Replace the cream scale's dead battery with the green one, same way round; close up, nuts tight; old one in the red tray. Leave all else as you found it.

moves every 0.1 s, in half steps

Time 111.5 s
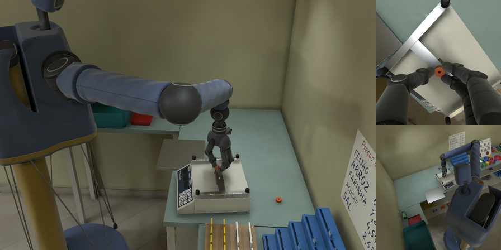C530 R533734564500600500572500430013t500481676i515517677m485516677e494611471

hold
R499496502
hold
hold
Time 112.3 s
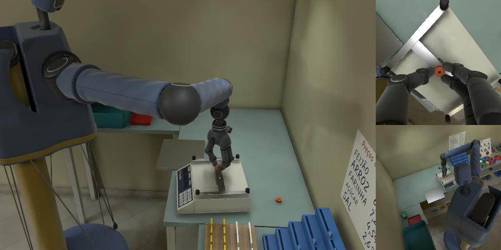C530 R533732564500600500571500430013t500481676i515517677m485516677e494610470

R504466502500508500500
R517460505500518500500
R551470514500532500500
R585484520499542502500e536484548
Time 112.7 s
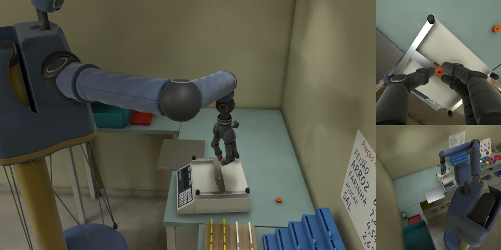C530 R540726566500600501558500419013t500481676i515517677m485516677e495608472

R607494525499550502500e546484564
R616496529498554499500e547490567
R616500529499554497500e549500572
R615510526499554497500e549508574
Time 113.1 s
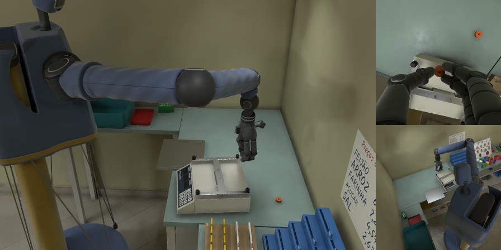C530 R565726572499600500523500403013t500481676i515517677m485516677e505605487

R611524525501554498500e549516578
R607540525501550498500e548528580
R599556524500546496500e545536581
R590566520500542496500
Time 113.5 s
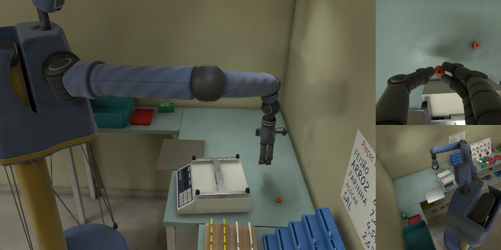C530 R588736577498600500487500401013t500481676i515517677m485516677e514610504

R575568518500536496500
R560566513500530496500i500493498m500493497
R537566510500522496500
R520562504501514498500
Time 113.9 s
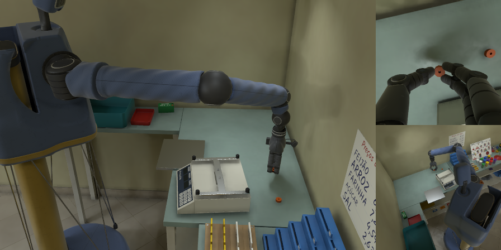C530 R600751580499600500468500405013t500481676i515517678m485516677e520619517

R506556501501508498500
R500544500
R497530501499502497500
R497518501
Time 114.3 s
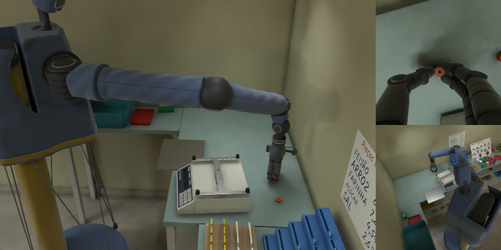C530 R601760580499600500465500406013t500481676i515517678m485516677e522626520

hold
hold
R497496501
hold
Rt500506498i500495499m500495498
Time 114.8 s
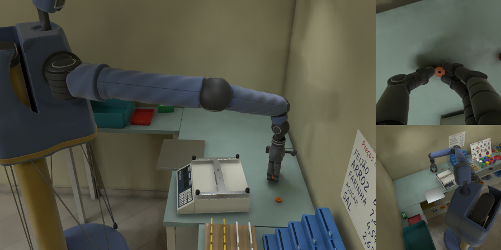C530 R600761580500600500465500406013t500481676i515517678m485516677e522626520

Rt500501500i500499500m500499500
Rt500499500i500501500m500501500
Rt500498500i500502500m500502500
Rt500497500i500503500m500504500
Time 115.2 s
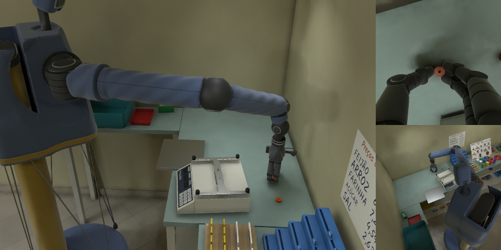C530 R600761580500600500465500406017t500479676i515519678m485518677e522626520

Rt500495500i500506500m500506500
Rt500489500i500512500m500511501
Rt500491500i500510500
Ri500506500
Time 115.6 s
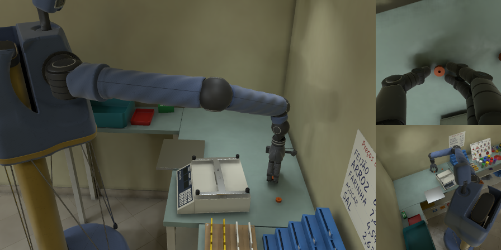C530 R600761580500600500465500406035t500470677i515528678m485527678e522626520

Rm500503500
Ri500501500
hold
R497488501500502500500
R496468500500504500500
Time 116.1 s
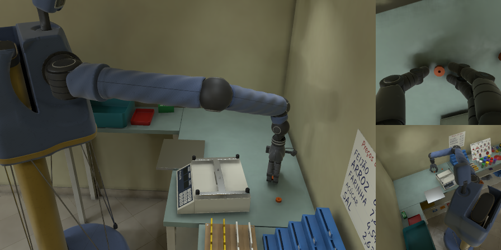C530 R600761580500600500464500407040t500468676i515530678m485530678e522626520

R492442499500506500500
R478418495500512500500
R461402489500522500500e481458453
R434404480500532500500e471456433
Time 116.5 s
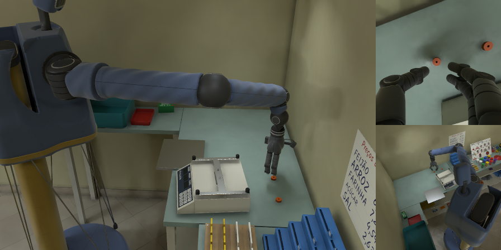C530 R597746579500600500455500410040t500468676i515530678m485530678e519619512

R414410473500540500500
R399424467501544503500
R393434464501548503500
R383452462500552504500
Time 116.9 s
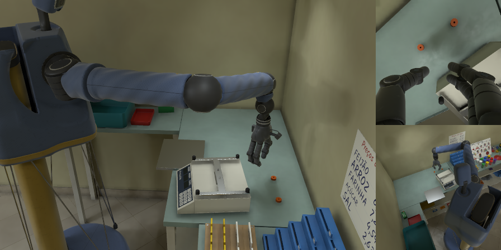C530 R577730572501600500430501429040t500468676i515530678m485530678e509613492

R379468462500554504500e448504418
R379484462500554504500e446508419
R383494464499554502500e448508429
R394498467499548502500e453500442
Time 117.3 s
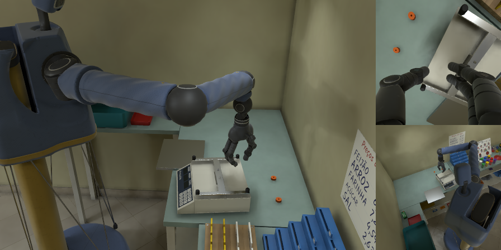C530 R553725563502600500408502461040t500468676i515530678m485530678e497614474

R404500471500544504500e455500448
R417500475500538504500
R434506480501530503500
R457520488499524502500
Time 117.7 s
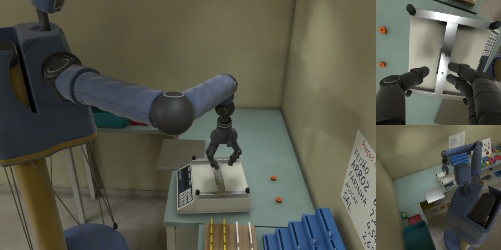C530 R536726557501600500401501488040t500468676i515530678m485530678e488615463

R480526496499516502500
R493518501
hold
R496496500
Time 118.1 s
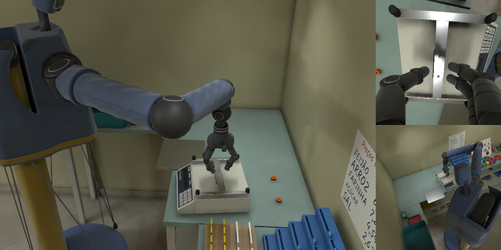C530 R534730557500600500400500495040t500468676i515530678m485530678e488617463

hold
hold
R499510502
R499524502
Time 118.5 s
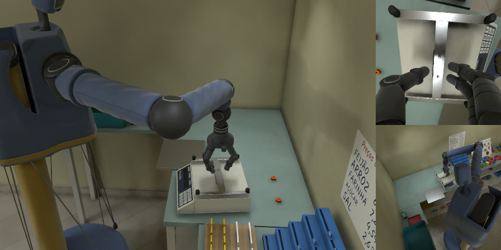C530 R534731556500600500400500495040t500468676i515530678m485530678e488617463

R498532504
R497530503
R496522500
R496514500
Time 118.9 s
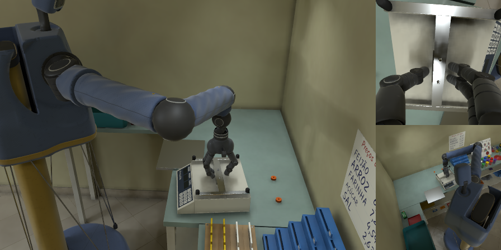C530 R534738557500600500400500495040t500468676i515530678m485530678e489619464

R497506501
hold
hold
hold
Rt500505500i500495500m500496500
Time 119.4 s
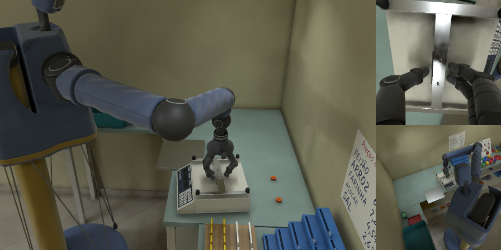C530 R534739557500600500400500495040t500468676i515530678m485530678e489620464

hold
Rt500505500i500495500m500496500
Rt500505500i500495500m500496500
Rt500505500i500495500m500496500
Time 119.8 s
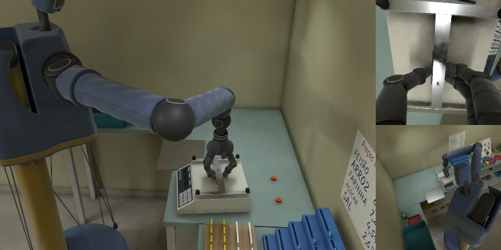C530 R534739557500600500400500495028t500475676i515525678m485525678e489620464

Rt500505500i500500499m500496500
Rt500500501i500499500m500500501
Rt500504499i500495499m500497499
Rt500509496i500490497m500492497
Rt500513494i500488496m500489496
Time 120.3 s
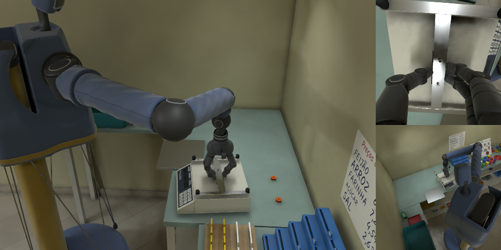C530 R534739557500600500400500495023t500478676i515524678m485524678e489620464

R497494501t500512495
R497488501t500512496i500488497m500489497e497492497
R497480501
R497474501
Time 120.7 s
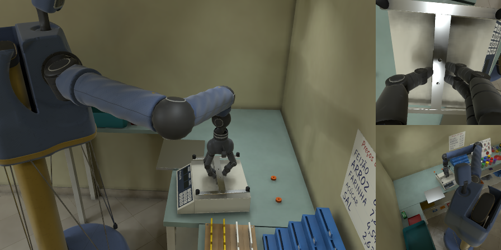C530 R534737556500600500400500495023t500478676i515523678m485523678e489618464

R499468502
R505454502500502500500
R529458504
R566476505500504500500
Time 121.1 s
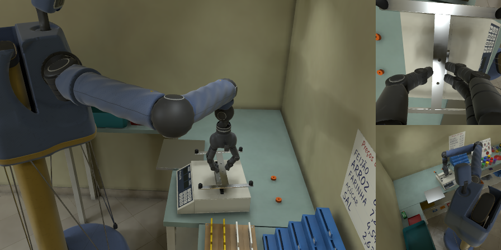C530 R538729557500600500400500496023t500478676i515523678m485523678e489617464

R595490507499506502500e538484543
R609496506500506500500
R611494507499506497500
R608496503499506497500
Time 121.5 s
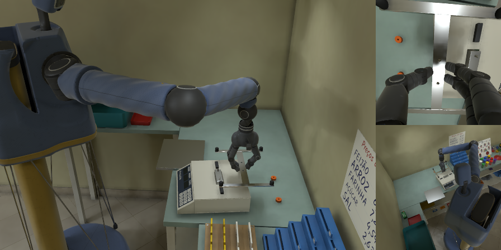C530 R562729558499600500400499501023t500478676i515523678m485523678e497614474

R609494506499506497500e546492564
R609500504499506497500e546490568
R606510507499504497500
R602530506499504497500
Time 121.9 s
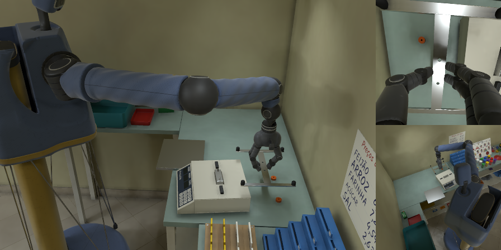C530 R585732560499600500400499504023t500478676i515523678m485523678e507612489

R590550504499504497500
R567570501499504497500
R541576501
R522574501500502496500
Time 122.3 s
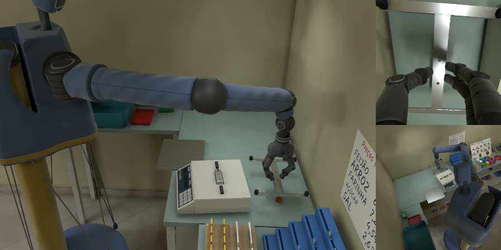C530 R599747561498600500400499506023t500478676i515523678m485523678e515619502

R508566501e513536521
R500554500e510530517
R496540500e507528514
R496530500e506524511
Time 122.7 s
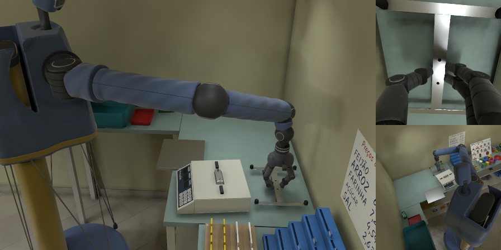C530 R599758561500600500400500507023t500478676i515523678m485523678e516625505

R496516500
R496506500
hold
hold
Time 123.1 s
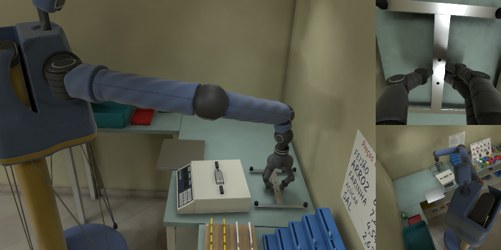C530 R599760561500600500400500507023t500478676i515523678m485523678e516626506

hold
R497496501t500506498i500494498m500495498
Rt500501500i500499500m500499500
Rt500499500i500502500m500502500
Rt500498500i500503500m500503500
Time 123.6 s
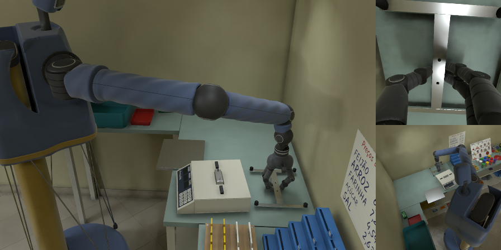C530 R599760561500600500400500507025t500476677i515524679m485524678e516626506

Rt500497500i500504500m500504500
Rt500492500i500507500m500507500
Rt500492500
hold
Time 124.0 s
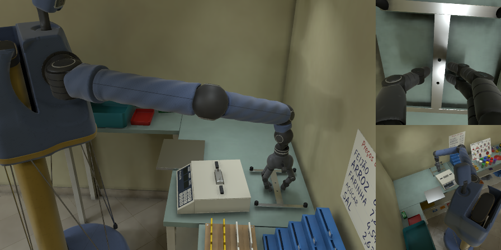C530 R599760561500600500400500507039t500469677i515530679m485530678e516626506

hold
hold
R497486501
R497466501
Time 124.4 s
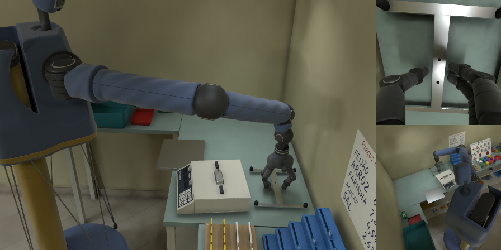C530 R599759561500600500400500507043t500467677i515532679m485532678e516626505

R497450501
R497440501
R496452500
R497474501
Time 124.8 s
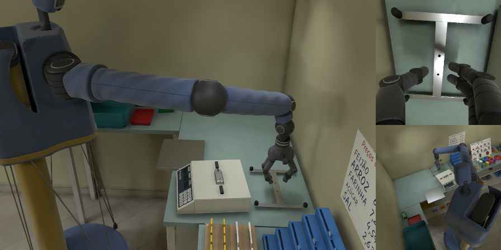C530 R599749561501600500400501507043t500467677i515532679m485532678e515621503

hold
hold
hold
Rt500497501i500503501m500503501
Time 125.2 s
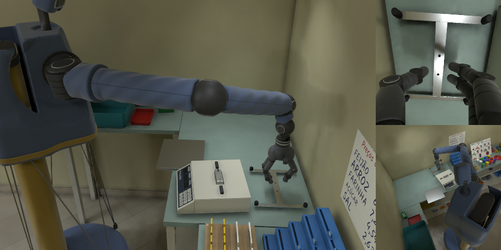C530 R599749561500600500400500507043t500467677i515532679m485532678e515621503

Rt500483505i500517504m500517504
Rt500467505i500534504m500537504
Rt500454500i500549499m500544500
Rt500461496i500538496m500541496
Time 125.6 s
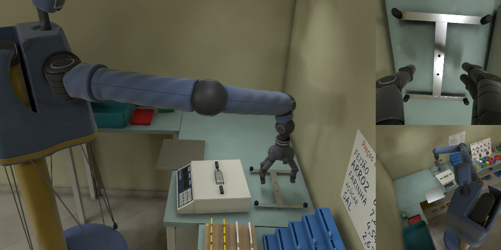C530 R599749561500600500400500507123t500427681i515573682m485572682e515621503

Ri500526495
Rt500488496
Rt500494498
hold
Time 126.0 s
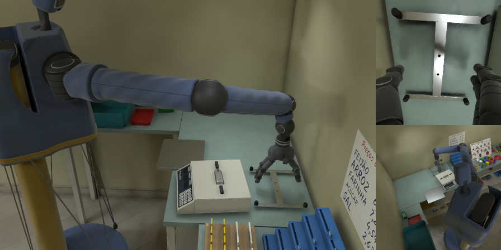C530 R599749561500600500400500507152t500409677i515590678m485590679e515621503

hold
R475468491t500511500i500492500m500493500
R449440482500498500500t500513500i500488500m500489499
R422424473500496500500t500511499i500489499m500490499e460468428
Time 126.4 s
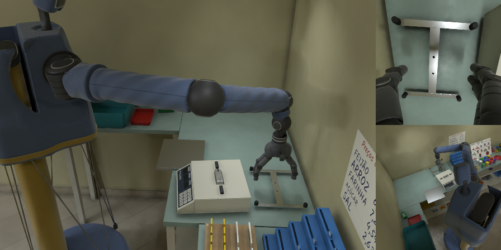C530 R593742558501600500400501506138t500419677i515580679m485580679e512618497

R405426467502494501500t500508499i500490499m500490499e450468419
R396436463t500507500i500489500m500489500
R390448463499496502500t500506500i500488500m500488500
R386464461498494504500t500506500i500488500m500488500
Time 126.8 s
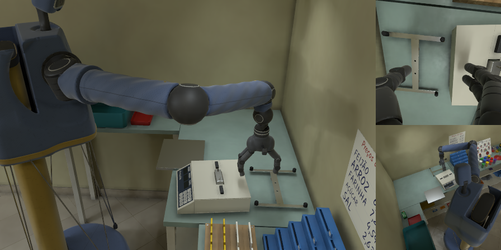C530 R571729550502600500400502503117t500428677i515567678m485567678e499614477

R382478459500494504500t500507500i500488500m500488500
R382490459501494503500t500507500i500488500m500488500e432520422
R386496461499494502500t500508500i500488500m500488500e433518429
R397496466t500508500i500488499m500488499e439518440
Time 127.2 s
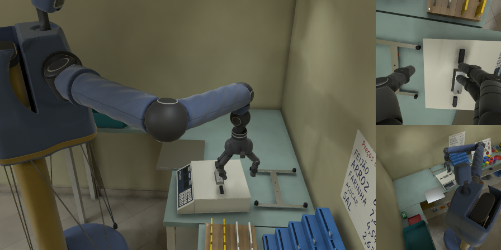C530 R548728541501600500400501498093t500437677i515552678m485552678e485617459

R407502468498496504500t500509500i500488493m500488493
R427514477t500509500i500488488m500488488
R445528480501496503500t500510500i500487484m500487484
R468534488t500510499i500489489m500489489
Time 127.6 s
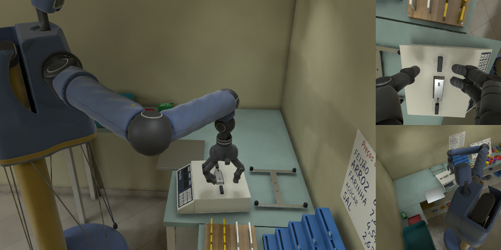C530 R534732535500600500400500496064t500448677i515535664m485535664e475622450

R485534495t500512491i500490494m500489494
R495520502499500502500t500512486i500491498m500490498
Rt500511484i500494499m500494499
Rt500510490i500495500m500496500
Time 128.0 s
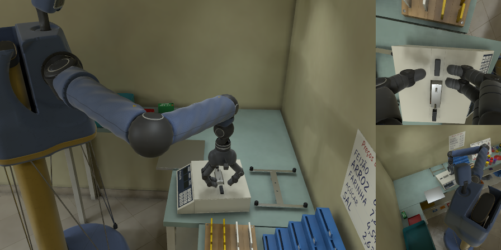C530 R534736535499600500400499496039t500464661i515525660m485525660e475623450

Rt500508495m500498500
Rt500507499
Rt500506500
Rt500505501
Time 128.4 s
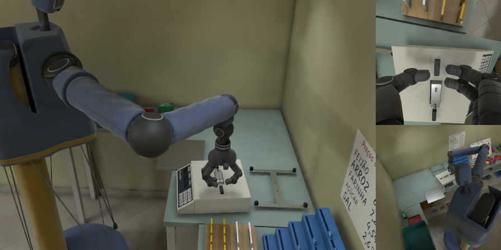C530 R534736535499600500400499496028t500473658i515523660m485524660e474623450

R497498501t500504499i500498499m500498499
R497510501t500500499i500499500m500499500
R497524503t500501500i500501500m500501500
R498530504i500501500m500501500
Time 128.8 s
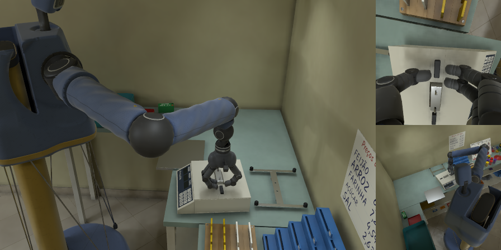C530 R534740536499600500400499496026t500475658i515523660m485523660e475624450

R497528501
R497522501
R497516501
R497506501
